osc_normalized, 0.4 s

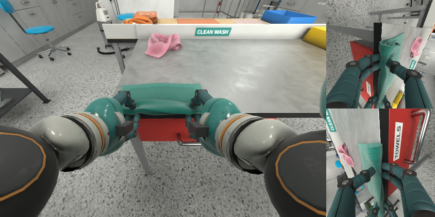R 371 -76 814, 77 10 -63, -63 0 -77, 11, tips 0 -20 144, 12 8 145, -12 8 145. L 371 79 813, 76 -10 -64, 65 0 76, 8, tips 0 18 146, 12 -7 145, -12 -7 145. Base. Head 0 48. Camera 187 0 1036, 67 0 -74, 0 -100 0

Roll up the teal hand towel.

[0.012, 0.000, 0.031, 0.000, 0.000, 0.000, 1.00, 0.000, 0.008, 0.001, 0.000, -0.006, 0.004, 0.000, -0.006, -0.003, 0.016, 0.001, 0.034, 0.000, 0.000, 0.000, 1.00, 0.000, 0.000, 0.000, 0.000, 0.000, 0.000, 0.000, 0.000, 0.000, 0.000, 0.000, 0.000, 0.000, 0.000]
